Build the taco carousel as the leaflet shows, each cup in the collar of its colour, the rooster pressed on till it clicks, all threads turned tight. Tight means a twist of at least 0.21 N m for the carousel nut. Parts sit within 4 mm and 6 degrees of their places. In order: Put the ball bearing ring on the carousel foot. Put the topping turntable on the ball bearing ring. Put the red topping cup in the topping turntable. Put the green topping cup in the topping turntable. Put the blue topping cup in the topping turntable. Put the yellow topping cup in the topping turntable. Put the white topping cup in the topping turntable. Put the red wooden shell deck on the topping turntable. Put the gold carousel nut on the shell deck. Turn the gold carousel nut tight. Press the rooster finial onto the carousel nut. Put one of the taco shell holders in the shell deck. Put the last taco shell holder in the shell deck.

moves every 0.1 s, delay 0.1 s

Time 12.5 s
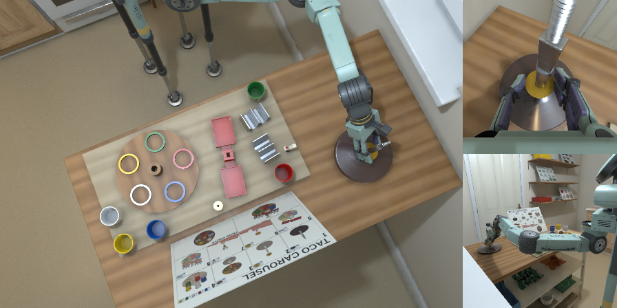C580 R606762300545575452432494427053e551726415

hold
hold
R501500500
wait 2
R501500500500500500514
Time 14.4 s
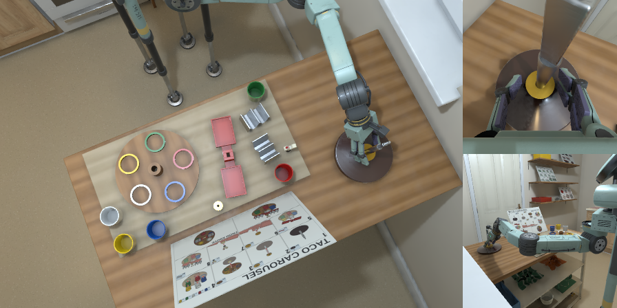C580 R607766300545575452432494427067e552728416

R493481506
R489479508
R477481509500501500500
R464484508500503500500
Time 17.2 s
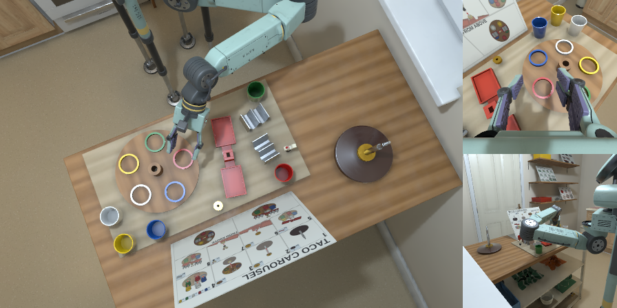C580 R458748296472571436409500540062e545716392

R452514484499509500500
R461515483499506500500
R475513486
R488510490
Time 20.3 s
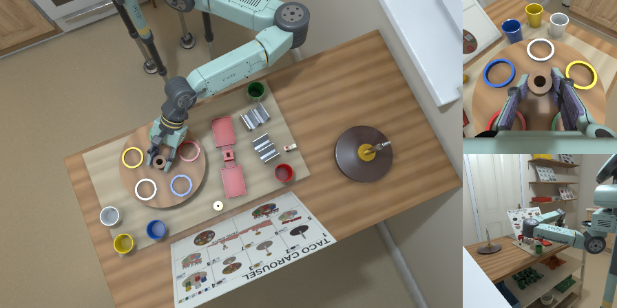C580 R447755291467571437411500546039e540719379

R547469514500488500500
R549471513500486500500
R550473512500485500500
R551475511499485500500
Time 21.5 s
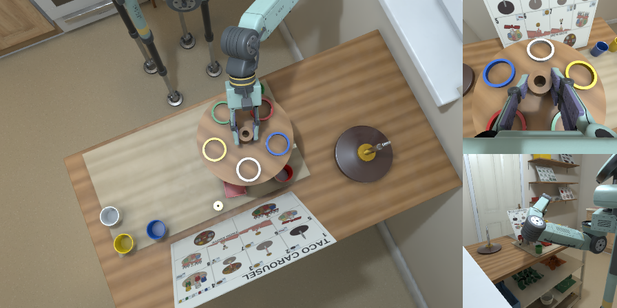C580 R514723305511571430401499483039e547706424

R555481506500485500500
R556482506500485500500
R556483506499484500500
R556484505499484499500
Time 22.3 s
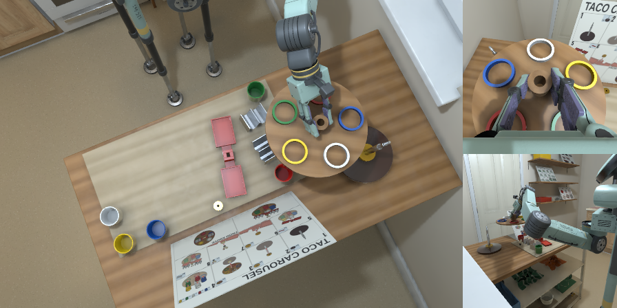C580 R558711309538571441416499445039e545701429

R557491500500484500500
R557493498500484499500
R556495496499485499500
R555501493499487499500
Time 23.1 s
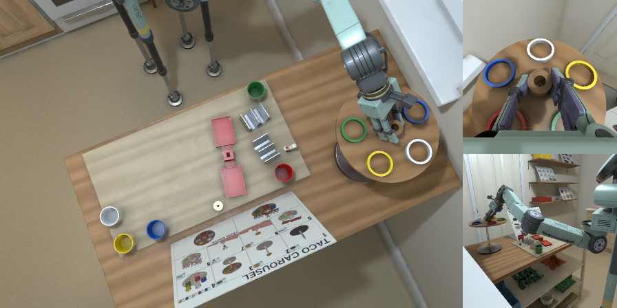C580 R604713303557571459442499418039e545703408

R509512489
R502505494
hold
hold
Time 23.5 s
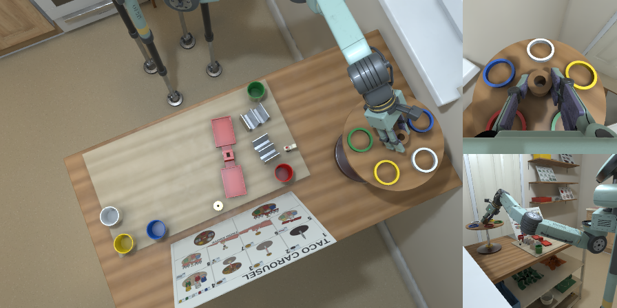C580 R607717300558571459443499418039e545705406

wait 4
R499501500
R499504500
R499509500
R499512500
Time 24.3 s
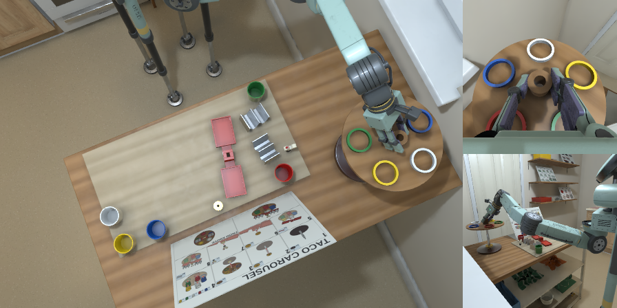C580 R607718300558571459442499418039e546706406

R500516500
R500518500
R500517501
R499515501
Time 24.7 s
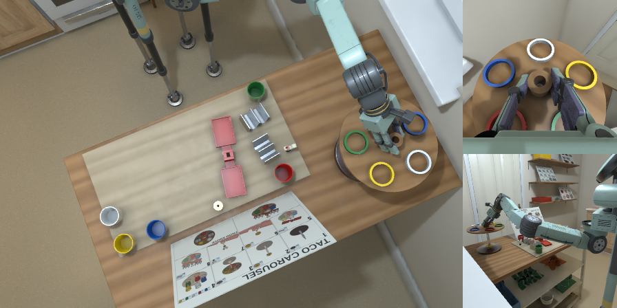C580 R607725299558571459443499418039e547709407

R499512501
R499512500
R500511500
R500509500
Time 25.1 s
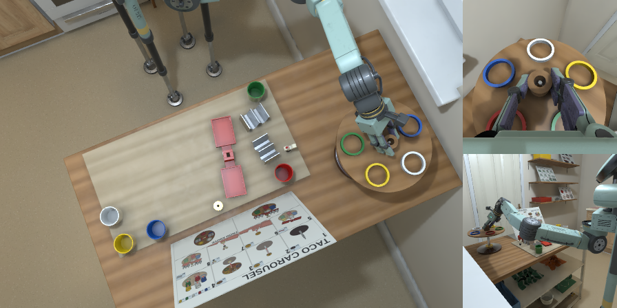C580 R607731300558571459442499418039e548711409

R499504500
R499500500
hold
hold
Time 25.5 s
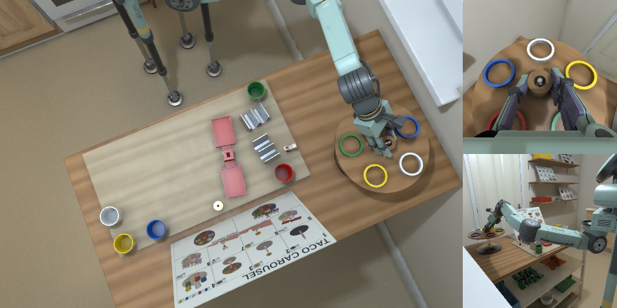C580 R607734299558571459443499418039e548713409

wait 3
R499503501
R499507501
R500511500
R500512500
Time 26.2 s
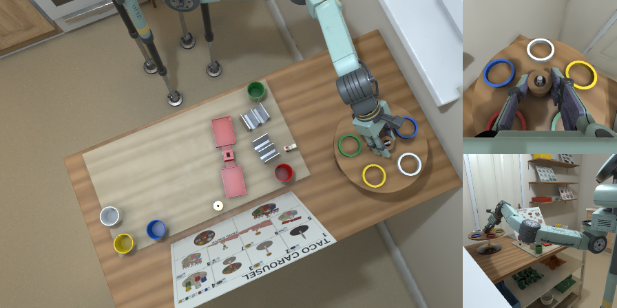C580 R606736300558571459442499418039e549714410

R500514501
R500515501
R499518501
R499523500
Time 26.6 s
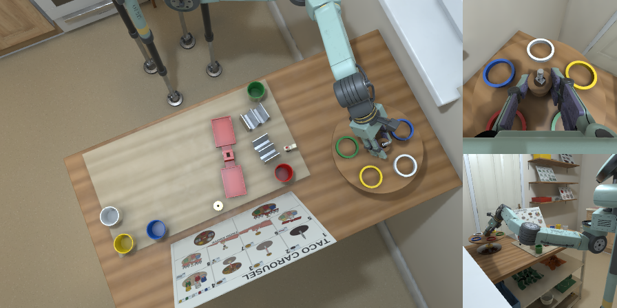C580 R607744300558571459443499418039e550717411

R500527500
R500529500
R500524501
R499519501
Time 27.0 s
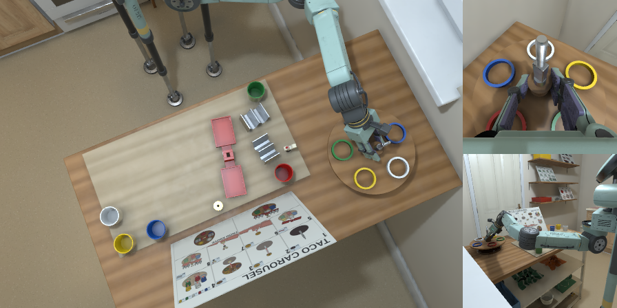C580 R607755299558570459443499418039e551723412

R499513501
R499509500
R500503500
hold
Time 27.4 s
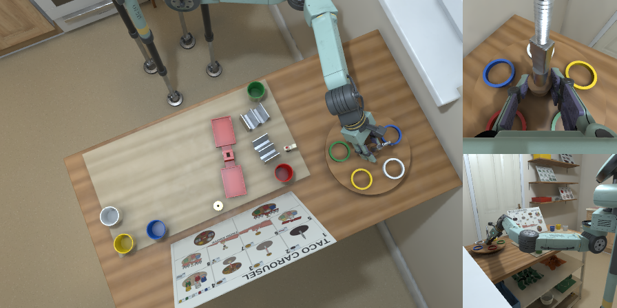C580 R607760300558570459443499418039e551725413

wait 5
R500500500500501500500
R500500500500502500500
R500500500500502500500
R500500500500502500500
hold
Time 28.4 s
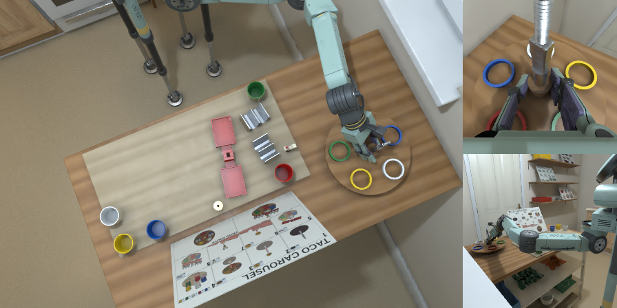C580 R607760299557570457441499420039e551726413

R500500501500501500500
hold
hold
R500500500500500500517
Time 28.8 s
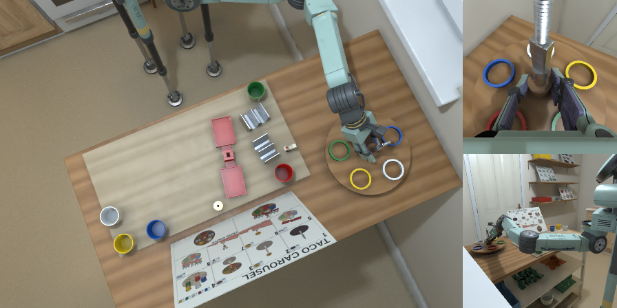C580 R606760300556570457439499420039e551726414

hold
hold
hold
hold
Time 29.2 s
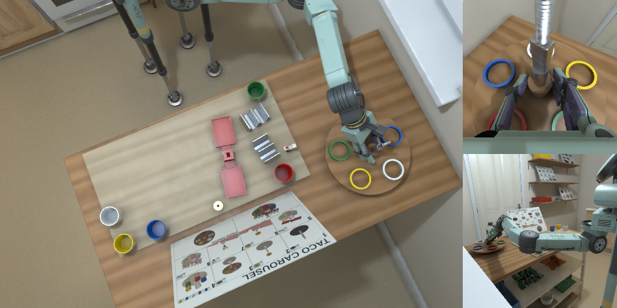C580 R607759300556570457439499420055e551726414

hold
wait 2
R497497502
R493492505
R488485510
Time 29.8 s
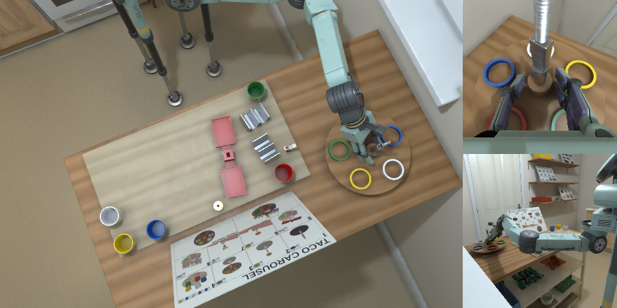C580 R606759300556570457439499420056e551726414

R483481513
R475480514500501500500
R466483512500503501500
R457485507501506501500
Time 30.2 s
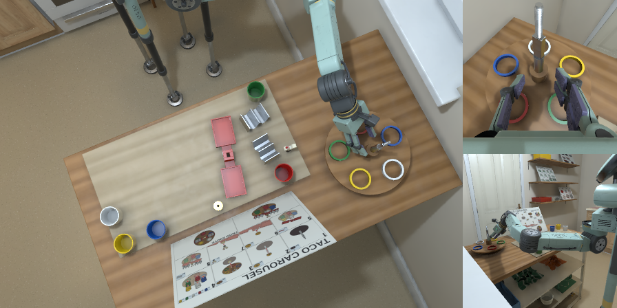C580 R597751305556570456439499421056e551722420

R451486503502509501519
R448489497502510502500
R448491494502509502500
R448494490502509502500
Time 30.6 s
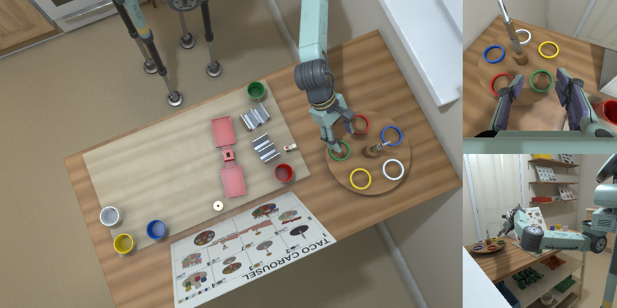C580 R574745306548572450429499430067e550717425

R446496487502510501500
R447499484501510501500
R450502481501510502500
R452508476502510502500
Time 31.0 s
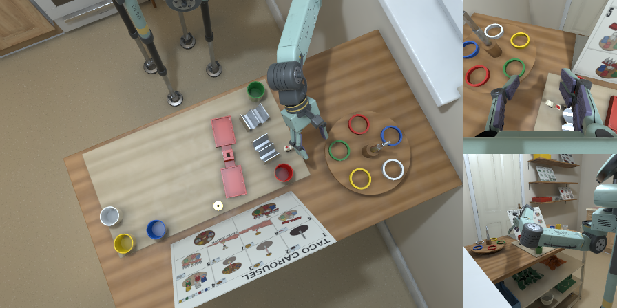C580 R555745301541573446421500439075e550715422

R457513473502510501500
R469519472501508501500
R479521473501506501500
R492518481
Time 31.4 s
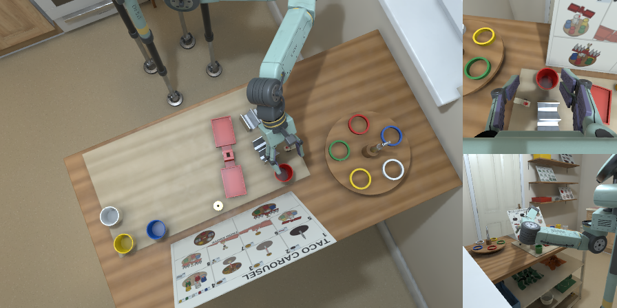C580 R539751289533575443414500449075e549716410

R497512489
R500506495
hold
hold
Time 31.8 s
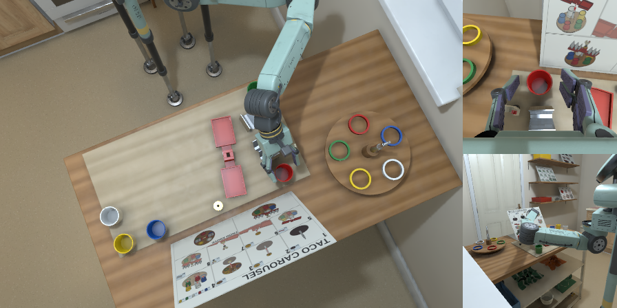C580 R538755285532576443413500451075e549718404

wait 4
R500504499
R501509499500501500500
R502516497
R502520496
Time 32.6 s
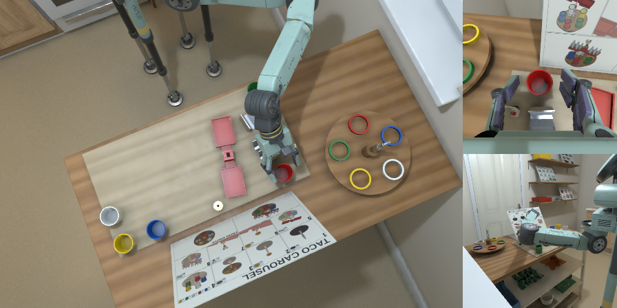C580 R538758285532576443413500451075e549720404

R502521496
R502519497
R502513497
R500509498500500500472
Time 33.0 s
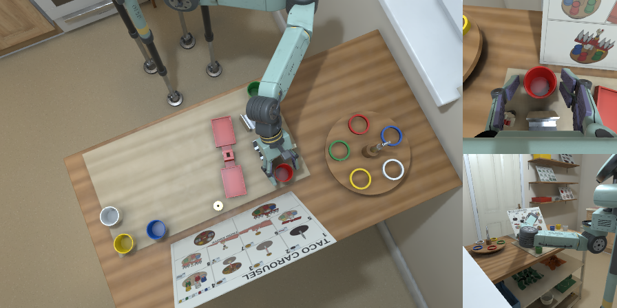C580 R539765283532576443413500451075e550724404

R500504499
R500502500
hold
hold
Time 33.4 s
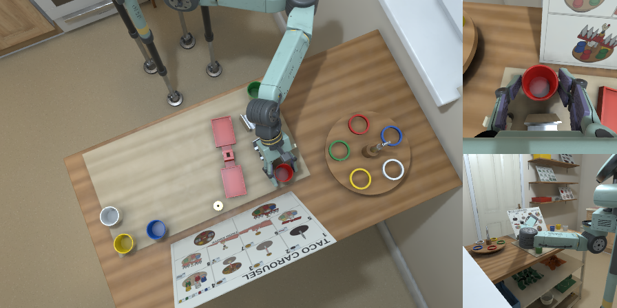C580 R539768283532576443413500451058e550725403

hold
hold
hold
R500494500
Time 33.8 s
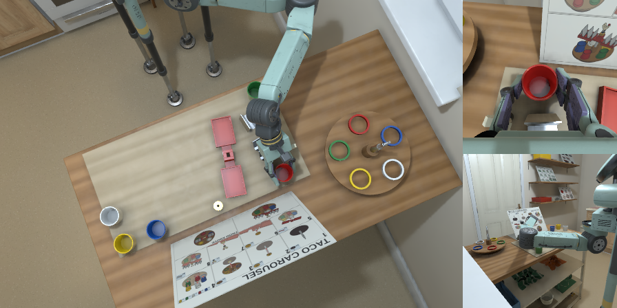C580 R539768283532576443413500451055e550725403

R500487500
R503475502
R508465505500499500500
R518458511500497500500
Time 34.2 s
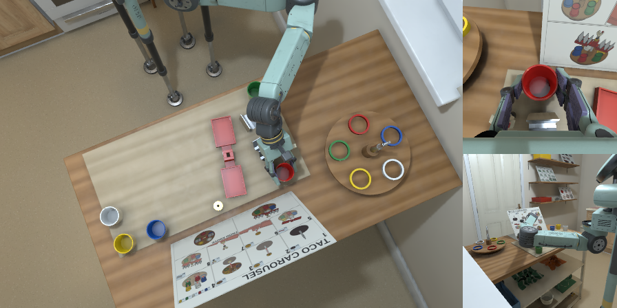C580 R540760283532575443413500451055e549720404

R526458516500496500500
R534465521500495500500
R540470525500494500500
R543478527500494500500
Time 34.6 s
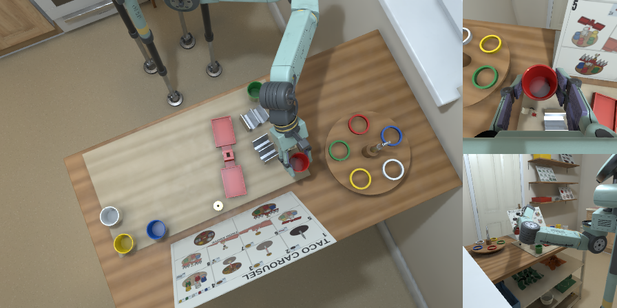C580 R550746289535576444415500447055e549715410

R546484529500494500500
R546491529500495500500
R546495529500495499500
R546500530500494499500
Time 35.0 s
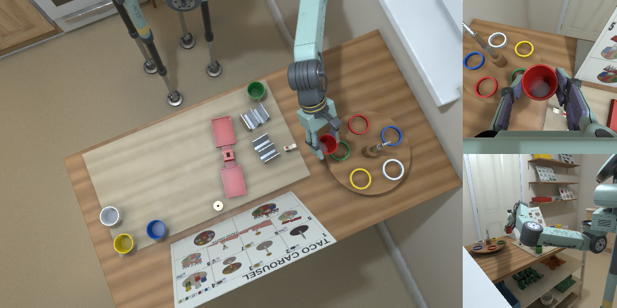C580 R568739301539576447420499440055e550714421

R547505530500494500500
R546511529500494500500
R543516527500495500500
R537522524500495499500
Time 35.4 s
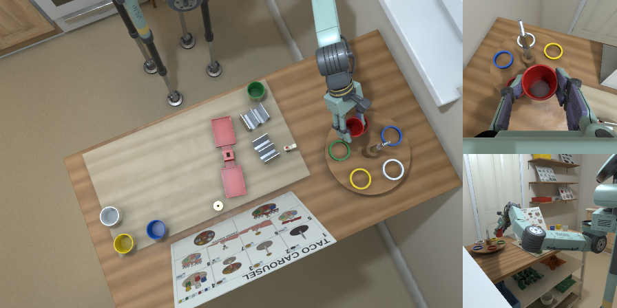C580 R588740313543576450425499434055e550717430

R528525518
R517523511500498500500
R508516505
R502507502
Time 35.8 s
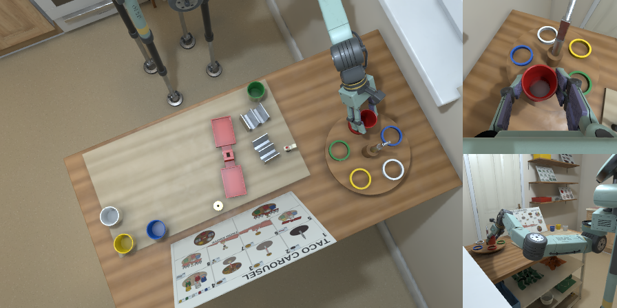C580 R600750321545575452428500431055e550723436

R500502501
hold
hold
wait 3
R500503500
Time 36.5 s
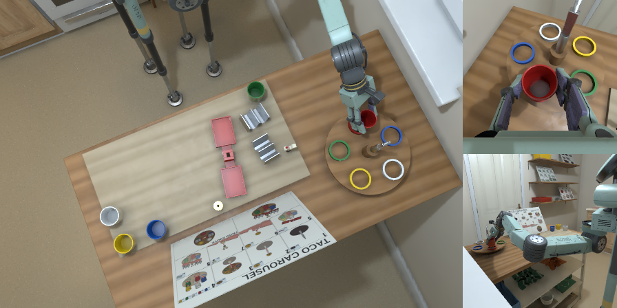C580 R600752322545575453428500430055e550724436

R500507500
R500510500
R500511500
R500510500
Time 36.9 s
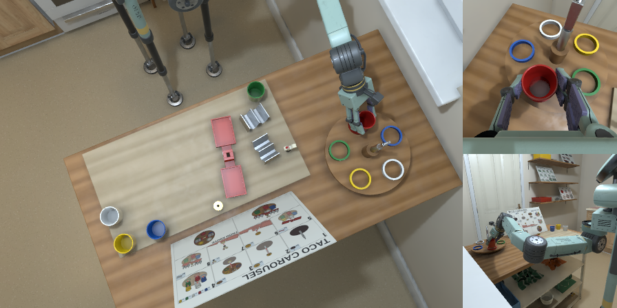C580 R600756322545575453428499430055e550726437

R500509500
hold
hold
hold
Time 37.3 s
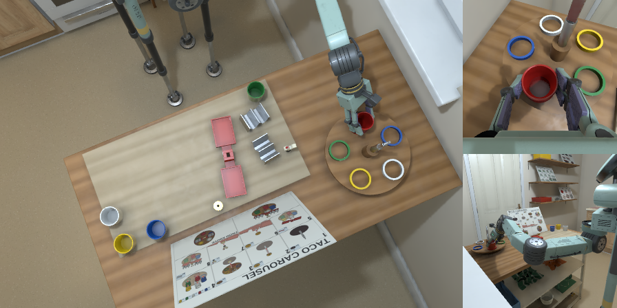C580 R600758322545575453428500430055e550727437

hold
hold
R500501500500500500514
hold
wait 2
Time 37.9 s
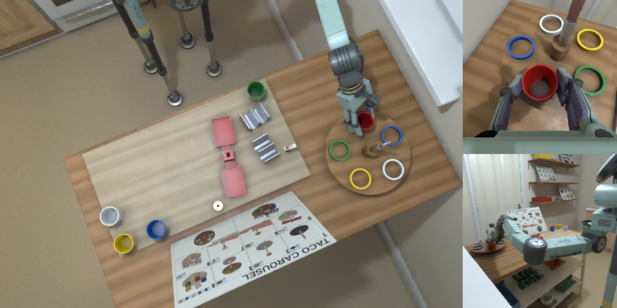C580 R600758322545575453428500430065e550727437

hold
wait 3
R497495503
R494490506
R489482511
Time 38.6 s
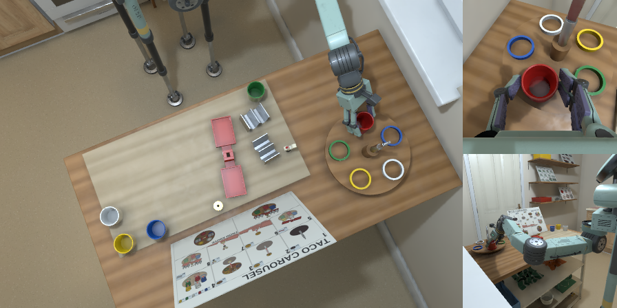C580 R600758322545575453428500430069e550727437

R483478515500501500500
R473478518500505500500
R463483520500510500500
R460487519500515500500
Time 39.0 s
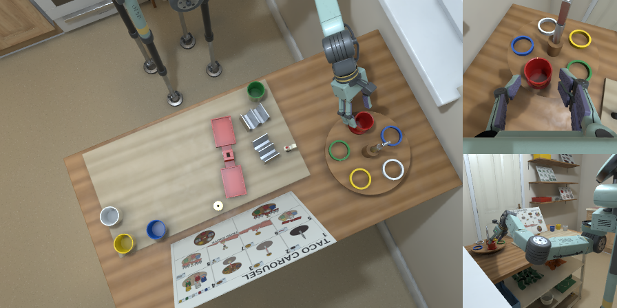C580 R591748329544575450425500434069e547723447

R461490518501518500506
R461493517501520501500
R460495516500520501500
R460496516500520501500
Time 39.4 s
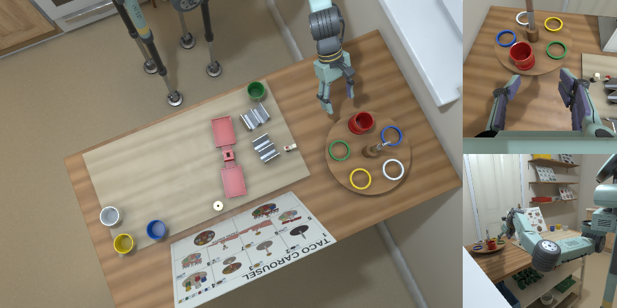C580 R574745336530575442411500455075e544726459

R460496515500519501500
R459497515500519501500
R459499515500520500500
R459501515500520500500
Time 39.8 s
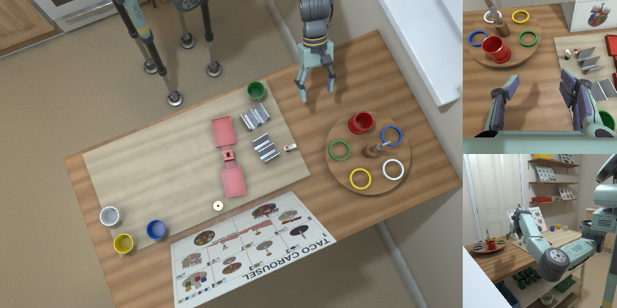C580 R559743342516575436403500477075e541730465

R459502514500520501500
R458503513500520501500
R458505513500520501500
R460509512501519501500
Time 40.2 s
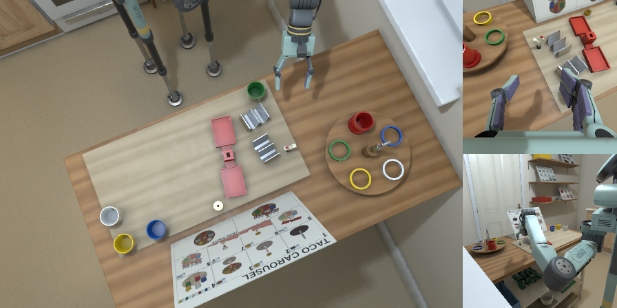C580 R540744349495575434400501508075e538739470

R460512511500519501500
R462517508500517500500
R467521504500513500500
R479519501500508501500
